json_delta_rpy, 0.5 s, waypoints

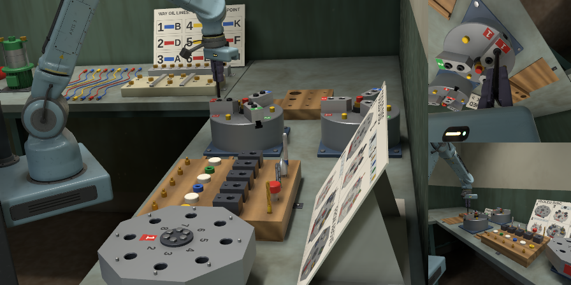R 533 -96 195, 1 0 -100, -28 96 0, 7. Base. Camera -163 -1643 622, 37 86 -35, 90 -42 -9

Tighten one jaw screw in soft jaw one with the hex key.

{"arm": {"position": {"x": -6.2, "y": 1.1, "z": 0.2}, "rotation": {"roll": -0.4, "pitch": 0.4, "yaw": 61.0}, "grip": 0.00}, "base": {"forward": -0.1, "left": -0.1, "turn_left": 0.0}}
